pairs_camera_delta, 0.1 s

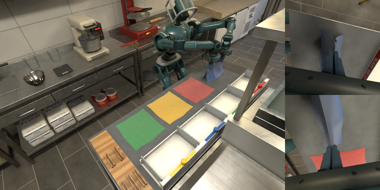R 577 -230 1348, 8 76 65, 64 46 -62, 2. L 713 -310 1422, 8 75 66, 63 48 -62, 2. Base. Camera 876, -9 -75 -65

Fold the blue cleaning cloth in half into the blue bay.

R: position x=+2 y=-12 z=-15 rotation rx=-0.1 ry=-0.1 rz=+0.1 grip=+1 | L: position x=+2 y=-12 z=-16 rotation rx=+0.1 ry=+0.0 rz=-0.1 grip=+2 | base forward=+0 left=+0 turn_left=+0.0
